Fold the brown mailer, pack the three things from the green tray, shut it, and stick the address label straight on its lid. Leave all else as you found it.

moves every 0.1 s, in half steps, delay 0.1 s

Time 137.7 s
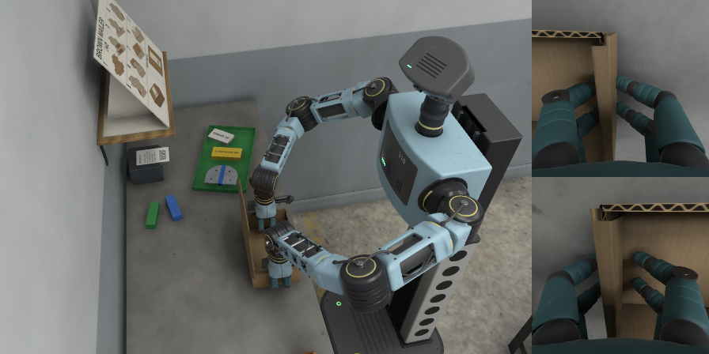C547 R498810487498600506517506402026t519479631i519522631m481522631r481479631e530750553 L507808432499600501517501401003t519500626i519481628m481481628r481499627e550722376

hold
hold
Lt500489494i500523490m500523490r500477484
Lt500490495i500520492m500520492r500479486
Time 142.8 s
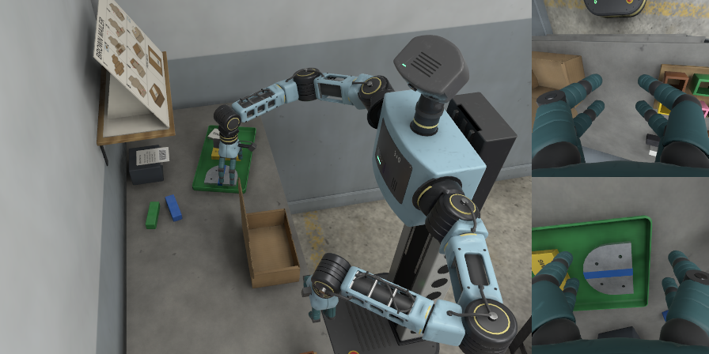C547 R468795539499600501480501402109t519438631i519563631m481563631r481438631e535737577 L528772396495596526516527405040t519527631i519472631m481472631r481528631e600714347

B524471500
B514482500
hold
hold
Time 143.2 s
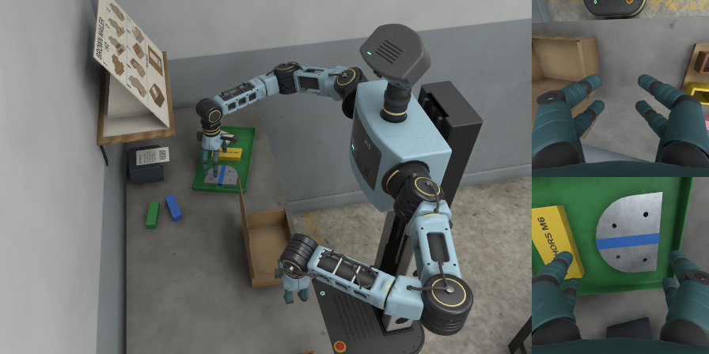C547 R455798550501600500480500402109t519438631i519563631m481563631r481438631e523737587 L515772407496597525516525405040t519527631i519472631m481472631r481528631e588714357

hold
hold
hold
hold
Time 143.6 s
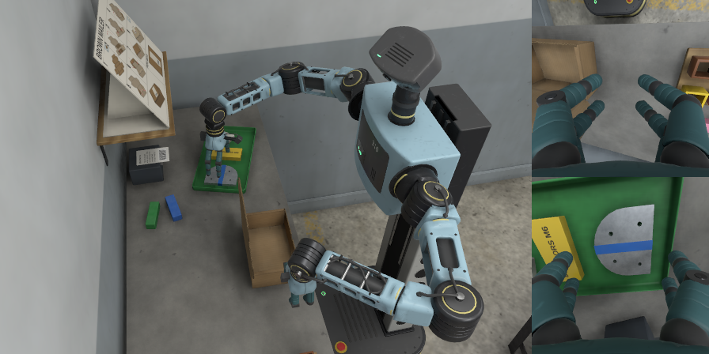C547 R457797548500600500480500402109t519438631i519563631m481563631r481438631e523737587 L517772405495596526516526405040t519527631i519472631m481472631r481528631e588714357

hold
hold
hold
hold
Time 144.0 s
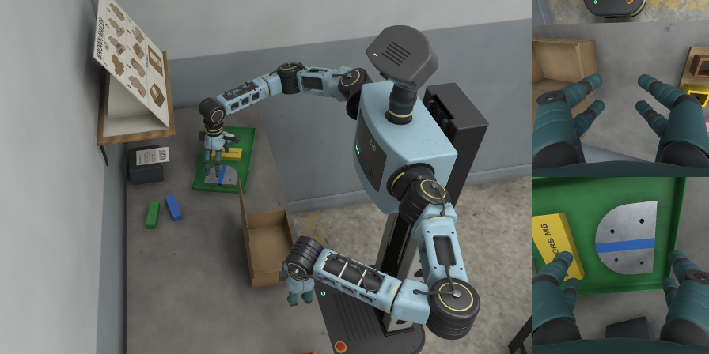C547 R457796548500600500480500402109t519438631i519563631m481563631r481438631e523737587 L517772405495597526516526405040t519527631i519472631m481472631r481528631e588714357

hold
hold
hold
R515524495500490500500t500503501i500496501m500496501r500504501
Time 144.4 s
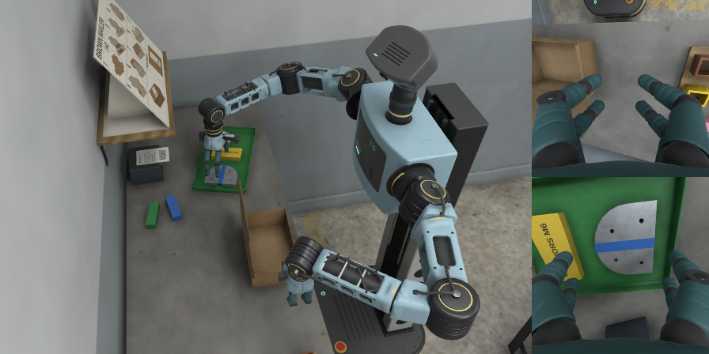C547 R457797548500600500480500402109t519438631i519563631m481563631r481438631e523737587 L517772405495597526516526405040t519527631i519472631m481472631r481528631e588714357

R523550490500482500500t500508502i500488503m500488503r500512503
R523564490500482500500t500503501i500495502m500494502r500505502
R516560491t500508501i500488502m500488502r500512502
R510548497t500496499i500505498m500505498r500495498
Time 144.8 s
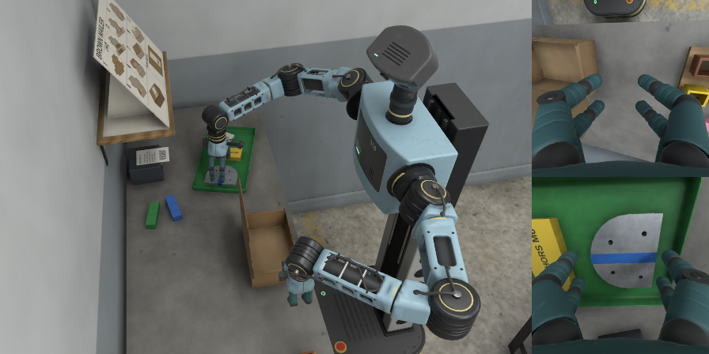C547 R459804547500600500488500401097t519443633i519556633m481555633r481445633e524739587 L517772405495597526516526405040t519527631i519472631m481472631r481528631e588714357

R506536498
R503520500
Rt500498499m500505499
Rm500502499
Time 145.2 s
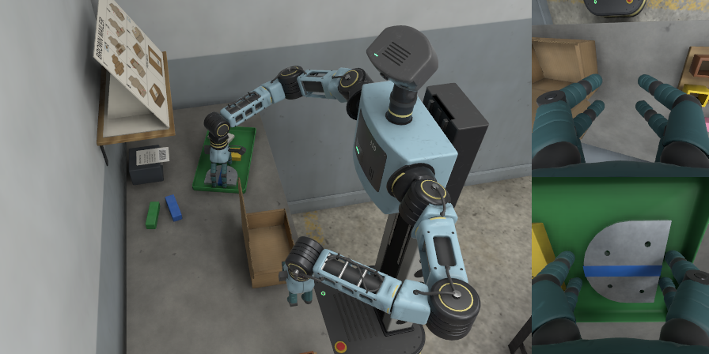C547 R460810547500600500489500401104t519439632i519560632m481559631r481441632e525741586 L517772405495597526516526405040t519527631i519472631m481472631r481528631e588714357

R503500500m500501500
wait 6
R503498500t500505500i500496500m500495500r500504500
hold
Rt500505500i500496500r500504500
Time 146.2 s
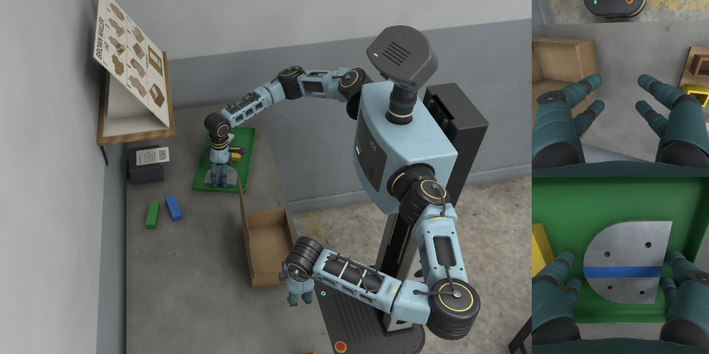C547 R460810547500600500489500401098t519443631i519558631m481558631r481443631e525742586 L517772405495597526516526405040t519527631i519472631m481472631r481528631e588714357

Rt500505500i500496500m500496500r500504500
Rt500505500i500496500m500501500r500504500
Rt500505500i500501500m500501500r500504500
Rt500505500m500501500r500504500
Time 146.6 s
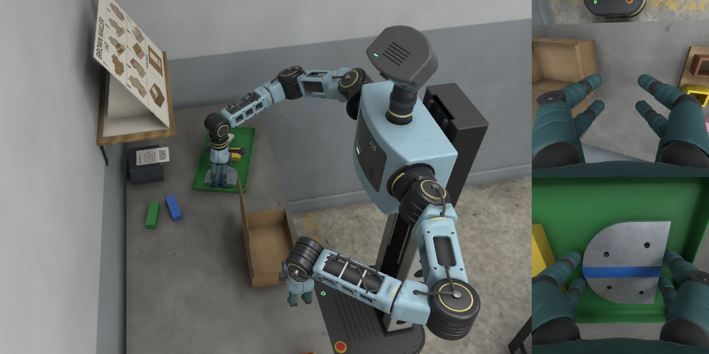C547 R460810546500600500489500401091t519448631i519555631m481557631r481447631e525742586 L517772405495596526516526405040t519527631i519472631m481472631r481528631e588714357

Rt500505500r500504500
Rt500505500r500504500
Rt500499500r500504500
Rt500499500r500504500
Rr500504500
Rt500506500i500493501m500492501r500506500
Rt500514500i500480502m500479502r500519500
Rt500521499i500467501m500467501r500531497
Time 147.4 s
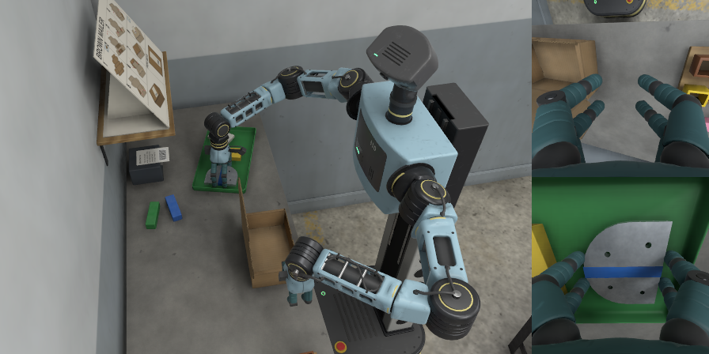C547 R460810547500600500489500401085t519454631i519555631m481556631r481453631e525742586 L517772405495597526516526405040t519527631i519472631m481472631r481528631e588714357

Rt500522498i500466500m500465500r500533496
R500494500
R500486500
R500474500
R500456500
R502438499
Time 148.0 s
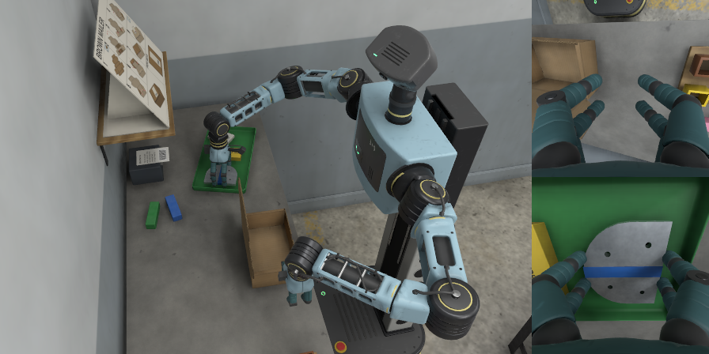C547 R460808547500600500489500401084t519455631i519555632m481555631r481454631e525741587 L517772405495597526516526405040t519527631i519472631m481472631r481528631e588714357

R502420499
R503426500
R503448500
hold
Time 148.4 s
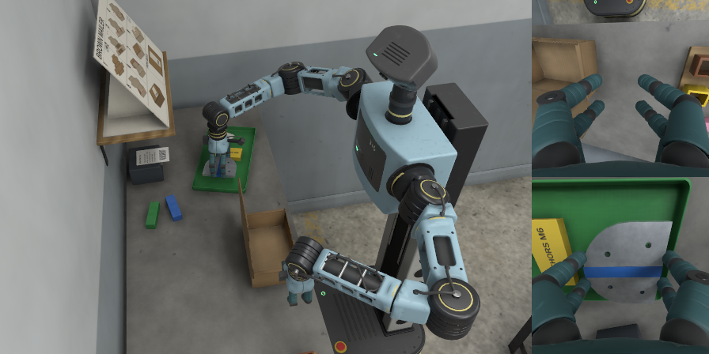C547 R460798547500600500489500401084t519455631i519555632m481555631r481454631e525738588 L517772405495597526516526405040t519527631i519472631m481472631r481528631e589714357

hold
hold
hold
R538480470500492500500
R570466440500484500500
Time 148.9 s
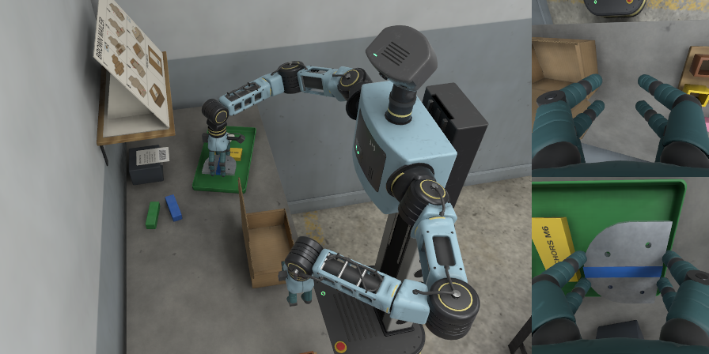C547 R460796547500600500489500401084t519455631i519555632m481555631r481454631e525737588 L517772405495597526516526405040t519527631i519472631m481472631r481528631e588714357

R597456417500478500500
R605454408499478498500
R605458405499478498500
R603462402499478498500e485502486
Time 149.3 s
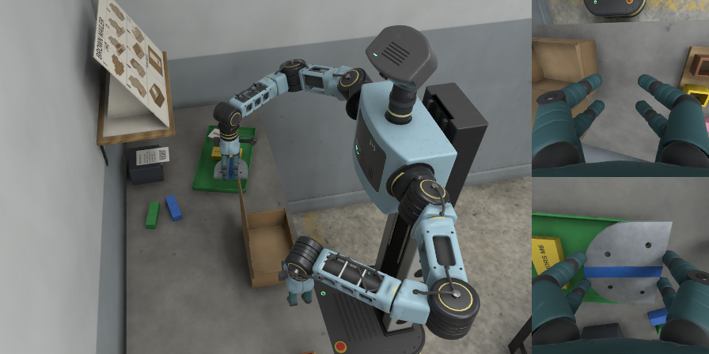C547 R472791536500600501499501400084t519455631i519555632m481555631r481454631e526737590 L517772405495597526516526405040t519527631i519472631m481472631r481528631e589714357

R595470395499480498500
R588480388499484498500
R582488380499486498500
R575492375497488500500
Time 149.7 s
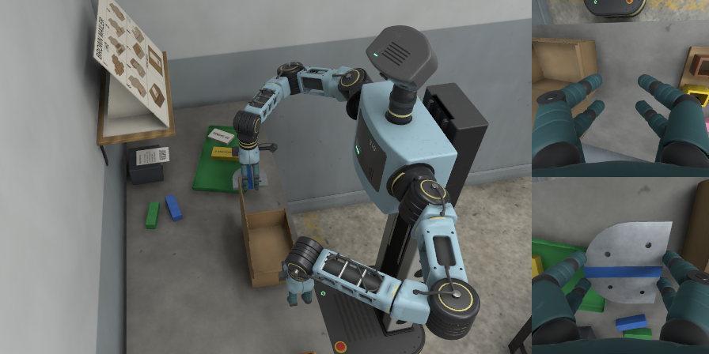C547 R488786519500600501510501401084t519455631i519555632m481555631r481454631e523738586 L517772405495597526516526405040t519527631i519472631m481472631r481528631e588714357

R563494370
R546496366497494500500
R531498361e449512375
R520500360e452496373
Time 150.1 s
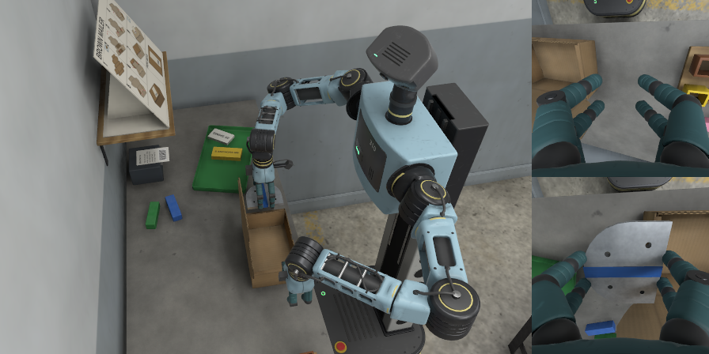C547 R499786495500600500515500401084t519455631i519555632m481555631r481454631e513745565 L517772405495597526516526405040t519527631i519472631m481472631r481528631e588714357

R514504362e462492372
R512514369e477498375
R509530387e493506393
R507548410498498501500
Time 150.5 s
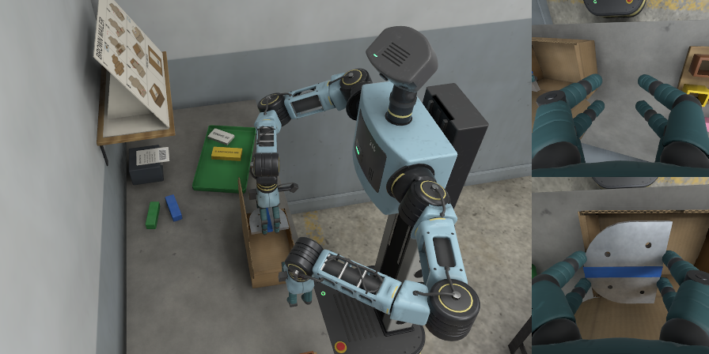C547 R500788474500600501516501401084t519455631i519555632m481555631r481454631e508745549 L517772405495597526516526405040t519527631i519472631m481472631r481528631e588714357

R505566441
R502576469
R501576489
R502568499
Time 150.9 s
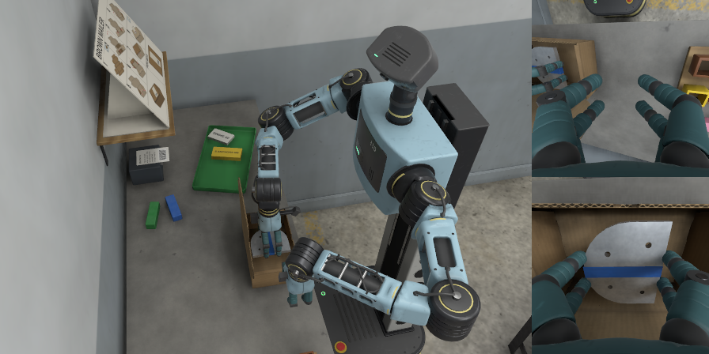C547 R501800461500600501517501401084t519455631i519555632m481555631r481454631e510749537 L517772405495596526516526405040t519527631i519472631m481472631r481528631e588714357

R500554503
R500540503
R501522504
hold
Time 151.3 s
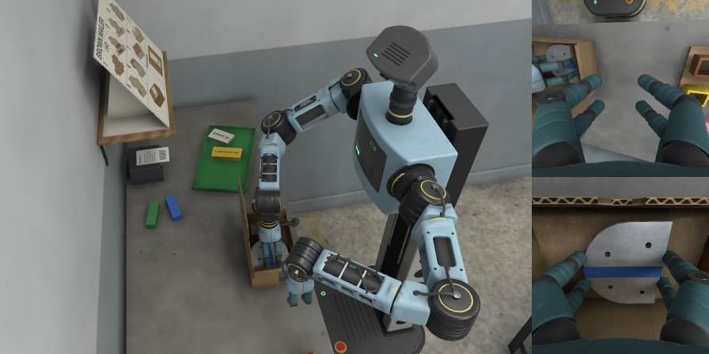C547 R501809461500600501517501401084t519455631i519555632m481555631r481454631e511752537 L517772405495596526516526405040t519527631i519472631m481472631r481528631e588714357

hold
hold
R501496502i501467500m501466500r501532496
R501500502t499515499i501475501m501475501r501524498
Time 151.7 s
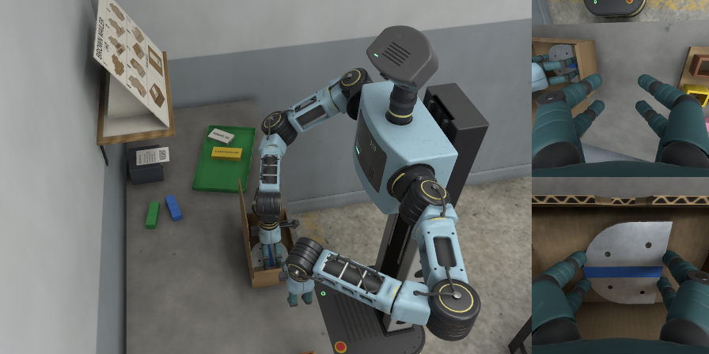C547 R501810461500600500517500401084t519455631i519555632m481555631r481454631e512752537 L517772405495596526516526405040t519527631i519472631m481472631r481528631e588714357

R501498502t500505500i500492501m500492501r500508500
Rt500499500i500501500m500501500r500499500
R501494502t500497500i500503500m500503500r500497500
R501486502t500495500i500505500m500505500r500495500
R503468503t500488500i500508500m500508500r500490500
R501450504i500505500m500504500
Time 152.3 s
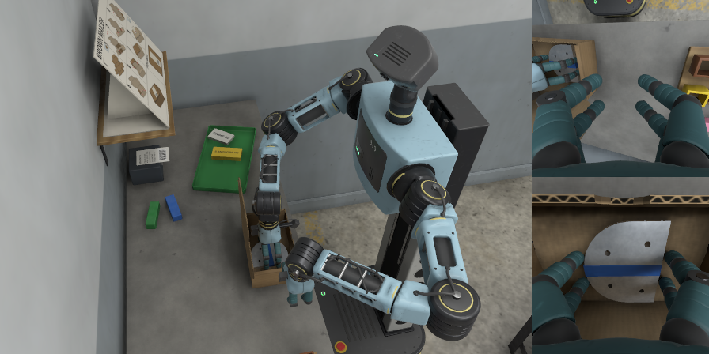C547 R501809461500600500517500401094t519450631i519560631m481560631r481450631e511752537 L517772405495596526516526405040t519527631i519472631m481472631r481528631e588714357

R501426507t499494500i500499500m500499500r500494500
R500410513t499499500i500494500m500494500r500498500
R500408534
R500416558500502500500t500501500
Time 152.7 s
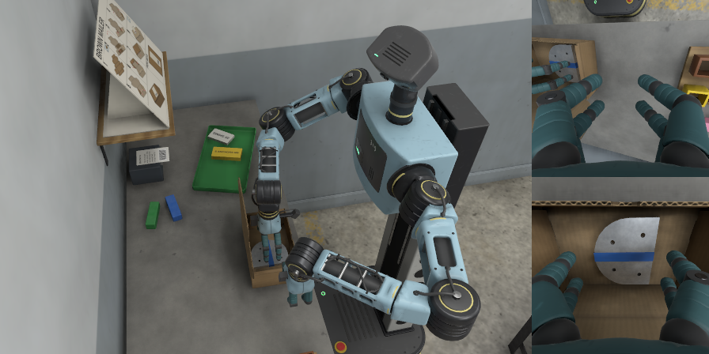C547 R501797462500600500517500401102t519442631i519560631m481559631r481442631e510748538 L517772405495596526516526405040t519527631i519472631m481472631r481528631e588714357

R499438588
R497460608e499480598
R496478622
R495488630
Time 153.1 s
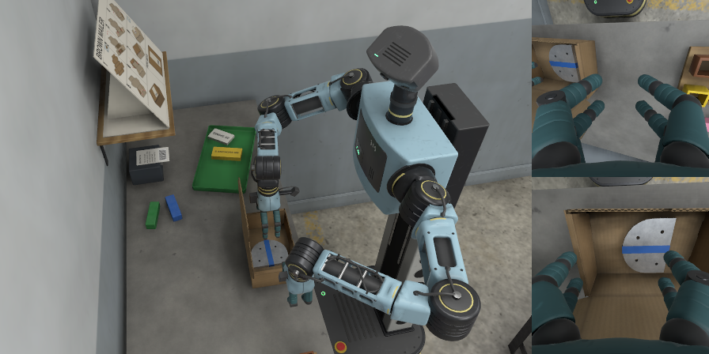C547 R500787478499600499516499401099t519442631i519558631m481557631r481442631e509744554 L517772405495596526516526405040t519527631i519472631m481472631r481528631e588714357

R495494633
R496496627
R498498593
R500500552
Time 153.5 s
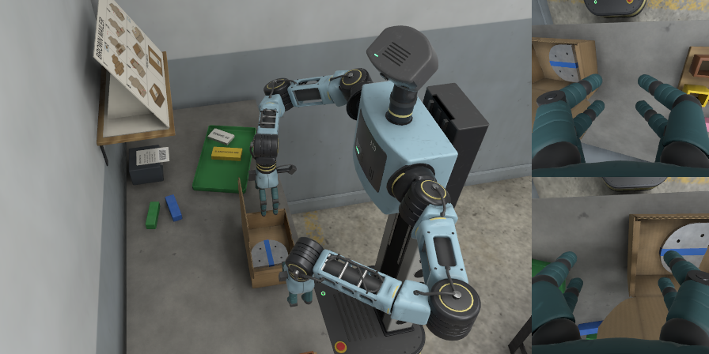C547 R499786496499600499516499401099t519442631i519558631m481557631r481442631e513742569 L517772405495596526516526405040t519527631i519472631m481472631r481528631e588714357

hold
hold
R501500502
hold
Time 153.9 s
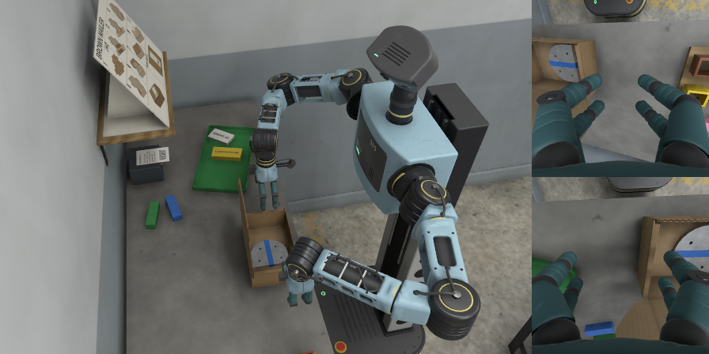C547 R499786501500600500516500401099t519442631i519558631m481557631r481442631e515741575 L517772405495596526516526405040t519527631i519472631m481472631r481528631e588714357

hold
hold
R501500504
hold
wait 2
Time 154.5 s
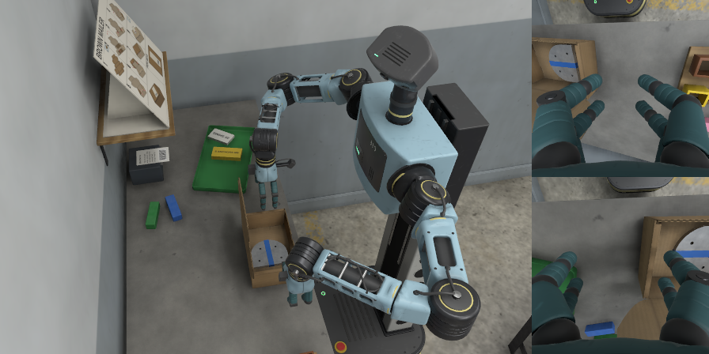C547 R499786501500600500516500401099t519442631i519558631m481557631r481442631e516741575 L517772405495596526516526405040t519527631i519472631m481472631r481528631e588714357

R478498539500504500500t500506500i500495500m500494500r500505500
R454500579500508500500t500512500i500489500m500488500r500511500
R435500611500510500500t500511500i500489500r500511500
R429502624500512500500t500503500i500496500m500495500r500504500
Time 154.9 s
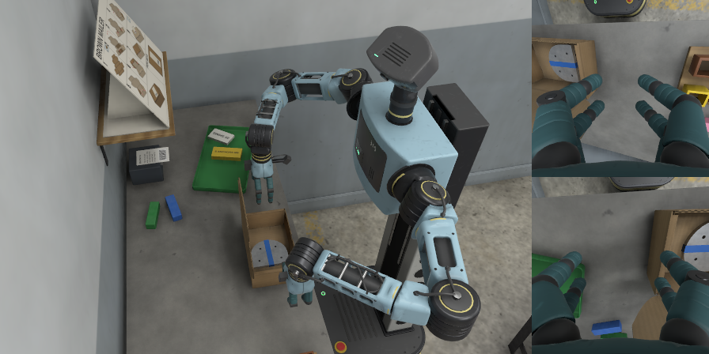C547 R494786510500600500513500401081t519452631i519549631m481549631r481451631e519738582 L517772405495596526516526405040t519527631i519472631m481472631r481528631e588714357

R431504625500512500500t500510500i500485500m500485500r500515500
R433510625500512500500t500504500i500496500m500495500r500504500
R439516626501514502500t500511500i500485500m500485500r500515500
R442520629501514502500t500496500i500504500m500505500r500496500
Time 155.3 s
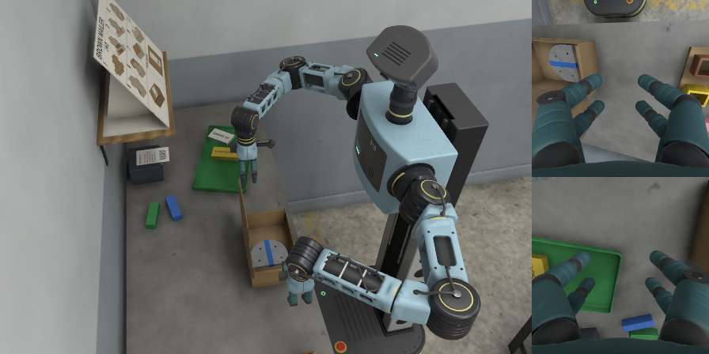C547 R482788531501600499506499400064t519460631i519540632m481539631r481460632e528733593 L517772405495596526516526405040t519527631i519472631m481472631r481528631e588714357

R444522629501514502500
R444524629501514502500t500494500
R444524629501514502500r500497499
R444524629501516502500
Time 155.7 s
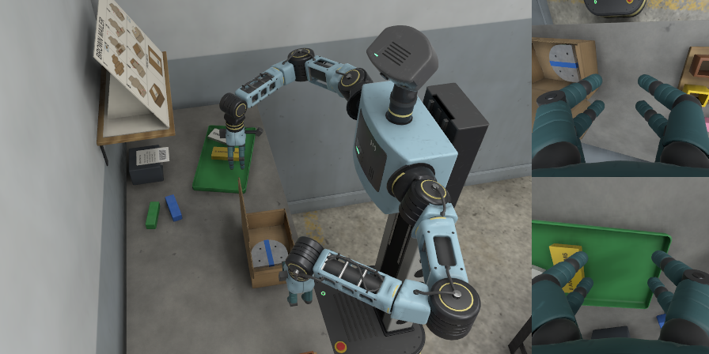C547 R474791549500600499499499400073t519455631i519544632m481544631r481456632e533731597 L517772405495596526516526405040t519527631i519472631m481472631r481528631e588714357

R444526629501514502500
R448524621501514502500
R463518587501510502500
R482508547
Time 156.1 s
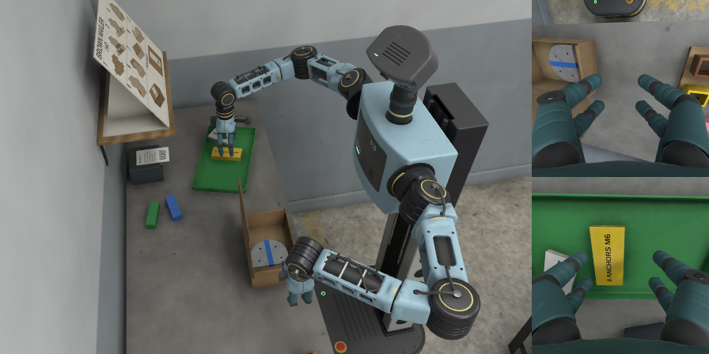C547 R465796570501600499491499400074t519455631i519545632m481545631r481455631e535730599 L517772405495597526516526405040t519527631i519472631m481472631r481528631e588714357

R495502515
hold
hold
hold
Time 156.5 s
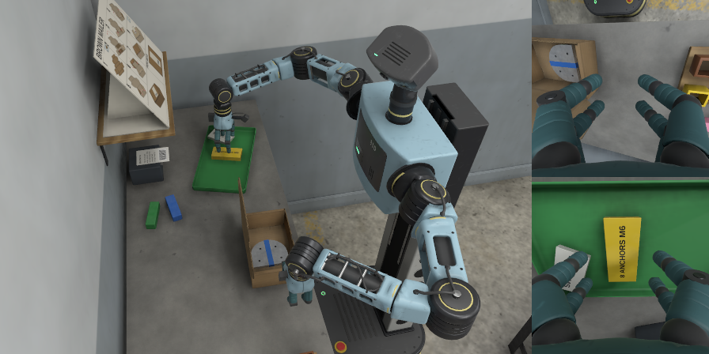C547 R463796574500600500489500401074t519455631i519545632m481545631r481455631e535730599 L517772405495597526516526405040t519527631i519472631m481472631r481528631e588714357

hold
hold
R502498496
hold
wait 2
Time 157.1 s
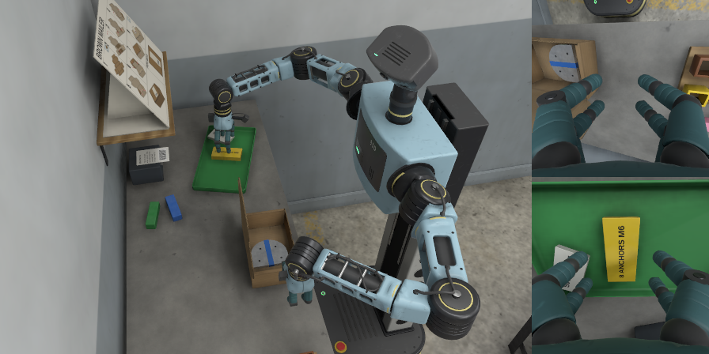C547 R463796574500600500489500401074t519455631i519545632m481545631r481455631e535730599 L517772405495597526516526405040t519527631i519472631m481472631r481528631e588714357

hold
R502526499e493502495
R502552499
R502566499
R503562500
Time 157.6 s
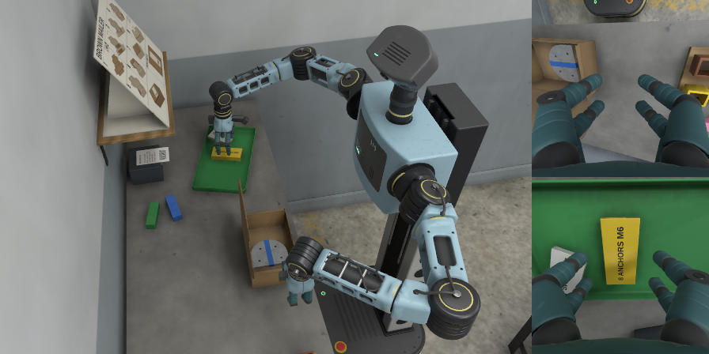C547 R463801573500600500489500401074t519455631i519545632m481545631r481455631e534731598 L517772405495597526516526405040t519527631i519472631m481472631r481528631e588714357

R503548500
R504536499
R503520500
hold
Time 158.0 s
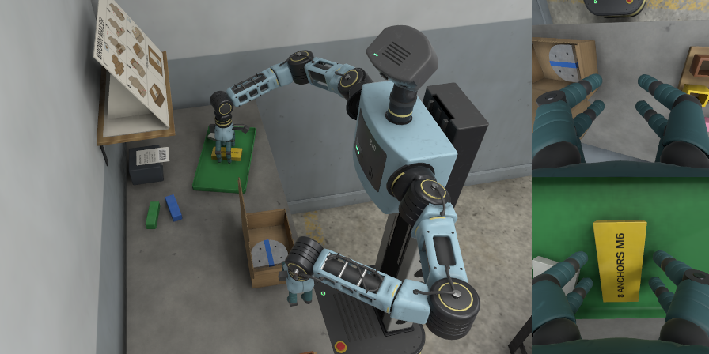C547 R463809573500600500489500401074t519455631i519545632m481545631r481455631e533733597 L517772405495597526516526405040t519527631i519472631m481472631r481528631e588714357

hold
hold
hold
Rt500505500i500497500m500496500r500505500
hold
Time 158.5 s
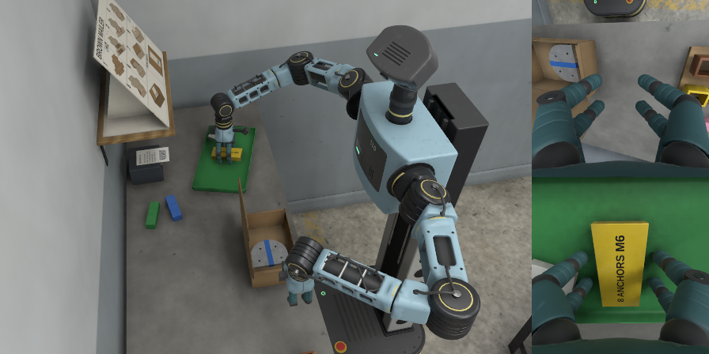C547 R463810573500600500489500401073t519455631i519545632m481545631r481455631e533734596 L517772405495597526516526405040t519527631i519472631m481472631r481528631e588714357

Rm500496500r500505500
Rt500505500i500496500m500496500r500505500
Rt500505500m500496500r500505500
Rt500505500i500496500m500496500r500505500
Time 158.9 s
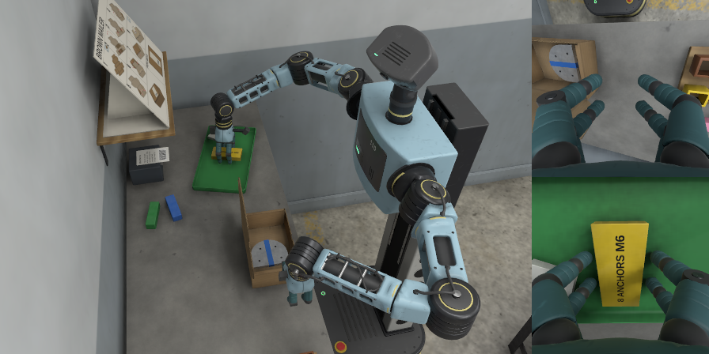C547 R463810573500600500489500401062t519463631i519541632m481540631r481462631e533734596 L517772405495597526516526405040t519527631i519472631m481472631r481528631e588714357

Rt500505500i500496500m500496500r500505500
Rt500505500i500496500m500495500r500505500
Rt500505500i500496500m500495500r500505500
Rt500501500i500496500m500495500r500505500
